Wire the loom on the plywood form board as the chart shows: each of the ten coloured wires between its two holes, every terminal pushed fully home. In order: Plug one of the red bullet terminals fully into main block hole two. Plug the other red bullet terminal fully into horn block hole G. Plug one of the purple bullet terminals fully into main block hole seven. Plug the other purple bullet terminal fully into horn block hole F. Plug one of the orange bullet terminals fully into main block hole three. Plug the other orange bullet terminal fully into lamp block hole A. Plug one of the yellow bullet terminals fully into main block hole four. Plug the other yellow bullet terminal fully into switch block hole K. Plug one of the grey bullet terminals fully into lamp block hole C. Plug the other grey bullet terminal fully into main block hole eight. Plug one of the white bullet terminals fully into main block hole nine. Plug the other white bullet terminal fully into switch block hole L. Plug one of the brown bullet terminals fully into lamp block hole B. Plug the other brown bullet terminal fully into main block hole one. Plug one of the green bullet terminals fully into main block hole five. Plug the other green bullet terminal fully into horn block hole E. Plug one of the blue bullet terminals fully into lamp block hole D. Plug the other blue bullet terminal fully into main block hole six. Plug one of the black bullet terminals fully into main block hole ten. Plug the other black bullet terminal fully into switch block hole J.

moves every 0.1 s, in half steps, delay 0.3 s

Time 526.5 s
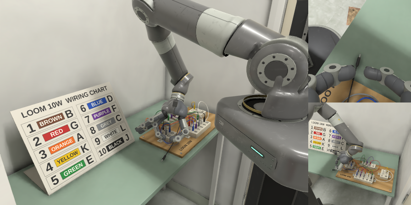C522 R514619444471575441406488532013t500481658i530625657m500517660r470625657e501491432

R500514500498508502500
R500512500
R500508500
hold
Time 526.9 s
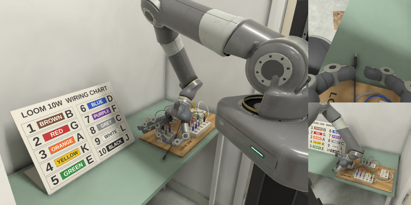C522 R514622444459573445413488548013t500481658i530625657m500517660r470625657e505492437

R500500500
hold
R500500500
R498506494
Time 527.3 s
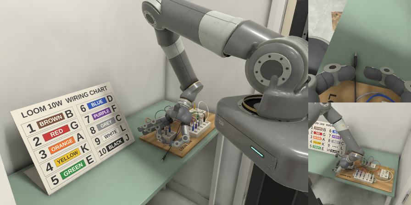C522 R514623445459572444413488548013t500481658i530625657m500517660r470625657e505493438

R495516488
R491528479
R488536473500498500500
R489536475502498498500
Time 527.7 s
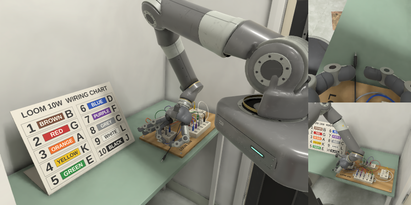C522 R513624444459572445413488548013t500481658i530625657m500517660r470625657e505494437

R493532484
R496522492
R500516498
R500508502
